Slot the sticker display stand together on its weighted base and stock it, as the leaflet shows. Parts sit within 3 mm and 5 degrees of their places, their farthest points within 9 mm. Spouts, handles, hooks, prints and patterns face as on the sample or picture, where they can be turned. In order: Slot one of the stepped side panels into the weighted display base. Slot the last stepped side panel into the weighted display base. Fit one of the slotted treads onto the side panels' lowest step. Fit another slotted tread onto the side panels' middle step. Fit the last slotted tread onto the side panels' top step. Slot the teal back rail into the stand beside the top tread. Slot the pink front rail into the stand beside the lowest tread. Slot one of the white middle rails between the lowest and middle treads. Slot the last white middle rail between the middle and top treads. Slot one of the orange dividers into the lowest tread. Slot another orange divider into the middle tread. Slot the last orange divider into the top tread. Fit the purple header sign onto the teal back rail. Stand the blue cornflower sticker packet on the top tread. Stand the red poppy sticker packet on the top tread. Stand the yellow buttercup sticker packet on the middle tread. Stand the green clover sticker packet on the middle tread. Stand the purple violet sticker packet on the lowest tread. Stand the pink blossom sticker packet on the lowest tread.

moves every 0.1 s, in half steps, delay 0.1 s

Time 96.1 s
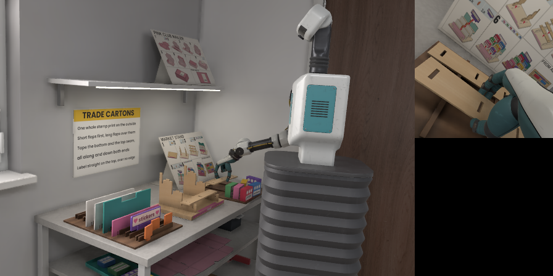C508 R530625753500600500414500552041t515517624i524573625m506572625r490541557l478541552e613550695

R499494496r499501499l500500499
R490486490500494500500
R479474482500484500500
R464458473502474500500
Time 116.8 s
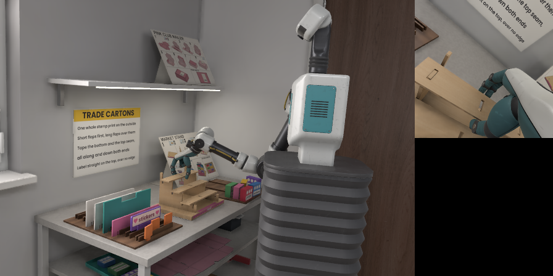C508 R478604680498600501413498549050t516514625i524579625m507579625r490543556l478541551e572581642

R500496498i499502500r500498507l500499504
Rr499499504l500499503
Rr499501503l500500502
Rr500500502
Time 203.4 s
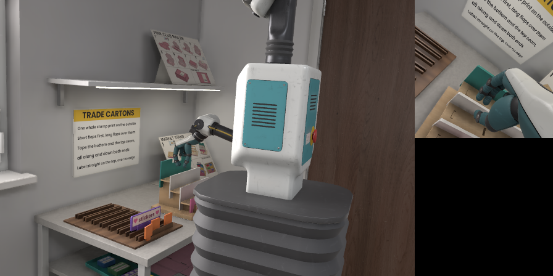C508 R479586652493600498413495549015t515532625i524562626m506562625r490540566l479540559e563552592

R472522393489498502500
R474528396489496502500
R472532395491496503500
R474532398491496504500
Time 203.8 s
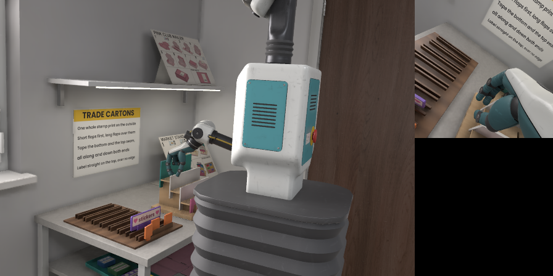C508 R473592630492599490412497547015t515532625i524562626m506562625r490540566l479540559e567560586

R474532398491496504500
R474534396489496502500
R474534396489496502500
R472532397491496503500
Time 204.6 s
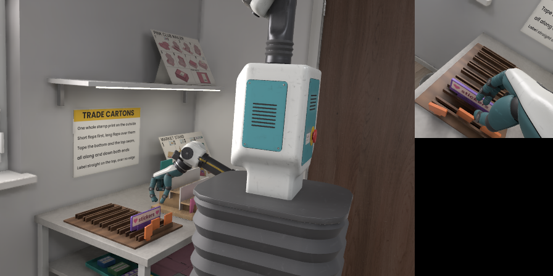C508 R463606587488597478410499543015t515532625i524562626m506562625r490540566l479540559e558582553

R476534408491496503500
R485534436
R493530470
R497520491
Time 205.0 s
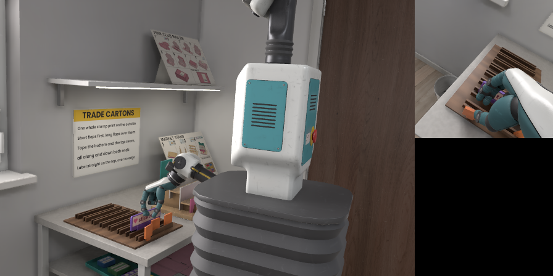C508 R459614571487595473409499541015t515532625i524562626m506562625r490540566l479540559e553586533

hold
hold
hold
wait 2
R498498500
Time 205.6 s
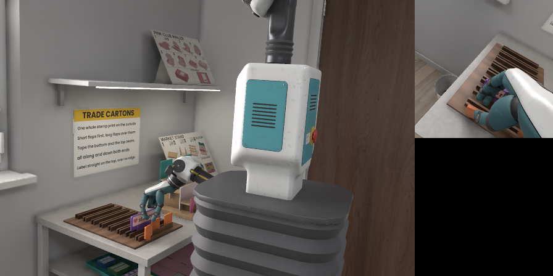C508 R459616570487595473409499541015t515532625i524562626m506562625r490540566l479540559e552587532

hold
hold
hold
R498510500
R498524500500500502500
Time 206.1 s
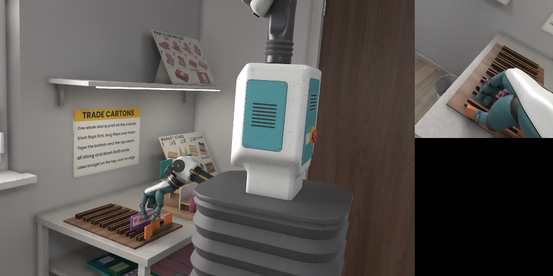C508 R458616571487595473409499541015t515532625i524562626m506562625r490540566l479540559e552586532

R498534500
R498536498
R498528498
R500520498
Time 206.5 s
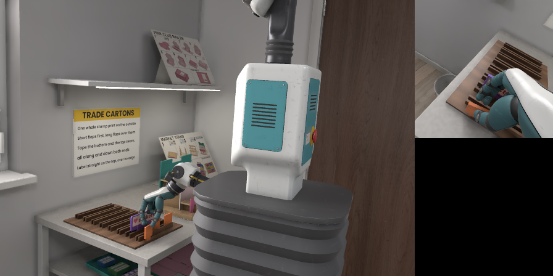C508 R458622571486595473409499541015t515532625i524562626m506562625r490540566l479540559e553587532

hold
R500502498
hold
R498498498t500506500i500494500m500495500
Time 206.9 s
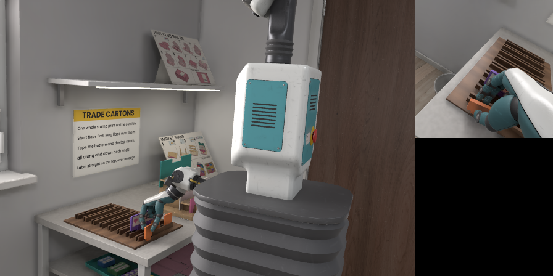C508 R458625571486595473409499541015t515532625i524562626m506562625r490540566l479540559e554587531

hold
Rt500506500i500493500m500495500
Rt500505500i500493500m500495500
Rt500501500m500495500
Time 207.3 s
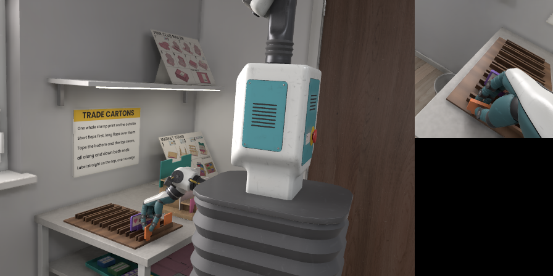C508 R458625571486595473409499541004t515537625i524555626m506557626r490540566l479540559e553587531

Rt501506498i499497498m500498499
Rt502513495i498496497m500497497r500500498l500500498
Rt502519493i498495497m500495496r500500497
Ri498493496m499493496r500500497l501500497
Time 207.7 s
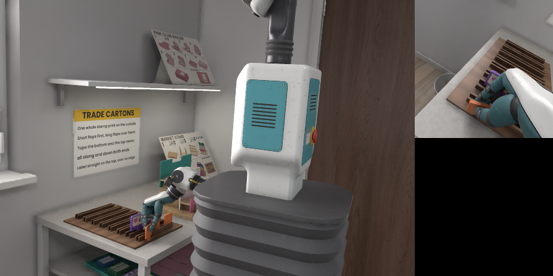C508 R458625571486595473409499541001t515538624i524554626m506556625r490540565l478540558e553587531

Ri498490496m499492496r500500497
Rr500500497l501501498
Rr500500497l500500498
hold
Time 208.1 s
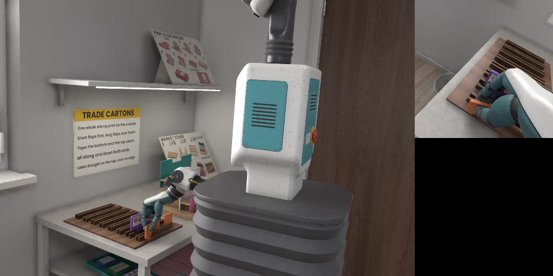C508 R458625571486595473409499541001t514539624i524554626m506556625r490540561l479540555e553587531

Rr500501497l500500498
hold
Rr500501498l500501498
R500492498
R500484498t503516494r500501498l500501498
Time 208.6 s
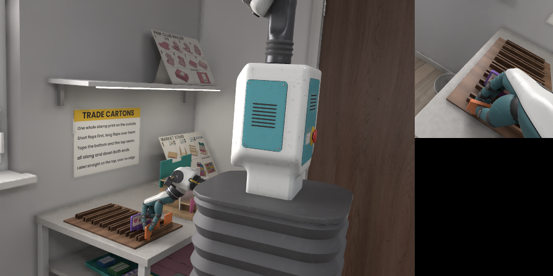C508 R458625571486595473409499541001t514539624i524554626m506556625r490541558l478540553e553587531

R500476498
R498468498
R498464498r499502499
R498466498
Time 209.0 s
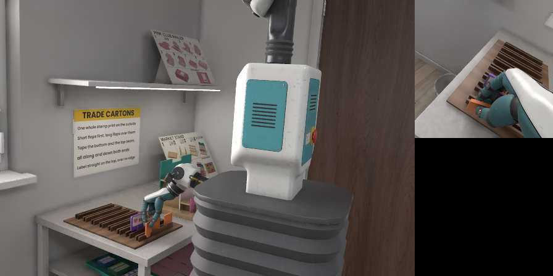C508 R458621571486595473409499541001t515539624i524554626m506556625r490542556l478541551e553587531

R500476500
R500488500
hold
hold
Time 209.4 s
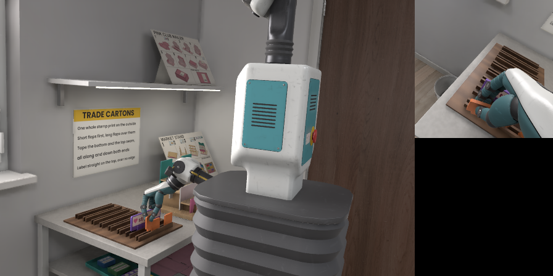C508 R458617571486595473409499541001t515539624i524554626m506556625r490543555l478541551e553586532

R500480498
R502462502500504500500
R511444518500512500500
R522438536502522502500
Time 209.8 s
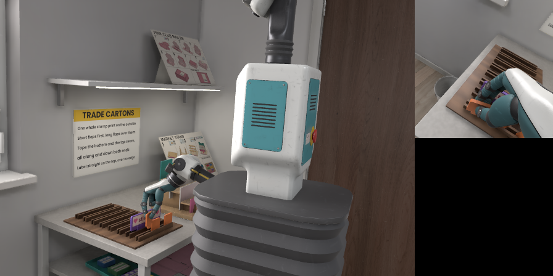C508 R458614571486595473409499542001t515539624i524554626m506556625r490543555l478541551e552586533

R531450552504530503500
R536468561503536505500
R537480566503540505500
R539482566505540505500
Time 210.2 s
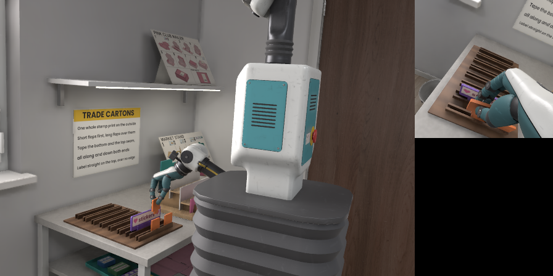C508 R464603582479595478420496559001t515539624i524554626m506556625r490543555l478541551e559586540

R539484564506540503500
R537486564506540503500
R537488566506540503500
R537492566506538503500
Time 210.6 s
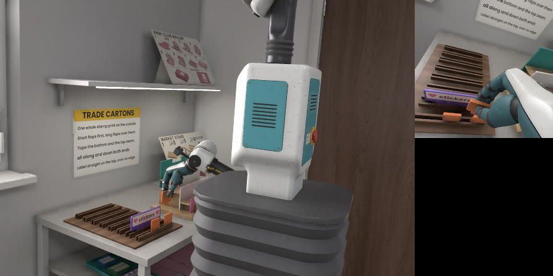C508 R472600596471595488440492580001t515539624i524554626m506556625r490543555l478541551e568583547

R537492566506540501500
R537494566506540501500
R535496565506540501500
R535498565506540501500
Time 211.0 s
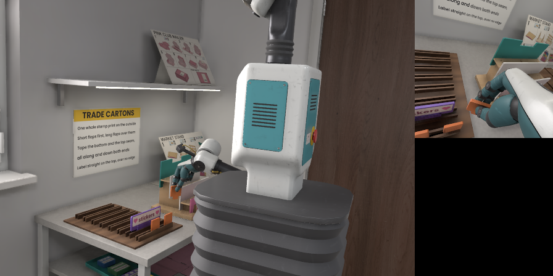C508 R479599611467595500465488593001t515539624i524554626m506556625r490543555l478541551e574580554

R535498563506540499500
R535498565508540499500
R533498565508540499500
R535500565506540499500
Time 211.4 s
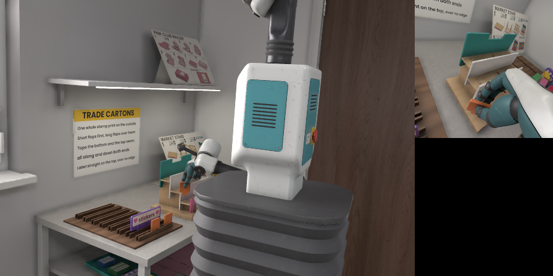C508 R487599626469594514493483598001t515539624i524554626m506556625r490543555l478541551e574577559

R535498563506540499500
R535500563506540499500
R535498565508540499500
R533498565508538499500
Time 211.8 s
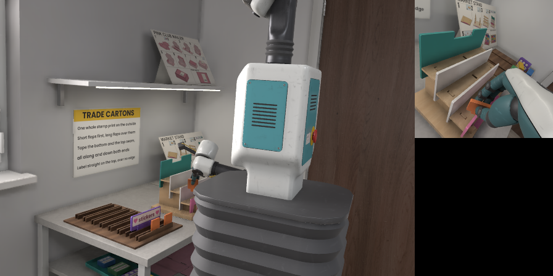C508 R495600640474593526522479595001t515539624i524554626m506556625r490543555l478541551e571576564

R533500565506538499500
R533502565506538499500
R522514559506534499500
R507528550504526501500
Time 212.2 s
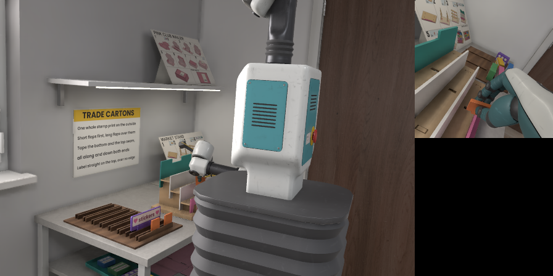C508 R502600655483592536547475585001t515539624i524554626m506556625r490543555l478541551e564574569

R492536531502516500500
R487532514
R489518502
hold
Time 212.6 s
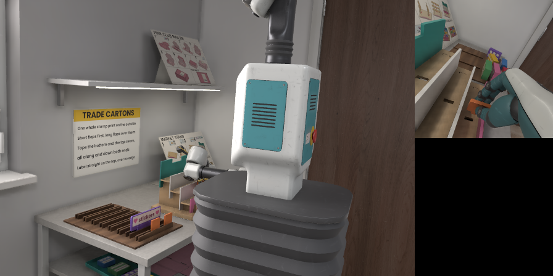C508 R502607663488591539557474578001t515539624i524554626m506556625r490543555l478541551e554574570

R500496498
hold
hold
hold
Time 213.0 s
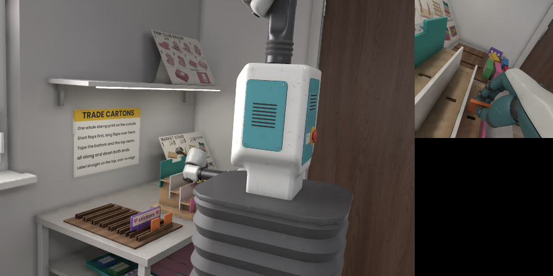C508 R502608663488591539557474578001t515539624i524554626m506556625r490543555l478541551e553574570

R500496498
R502496498
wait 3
R496502499502498500500
R494508501
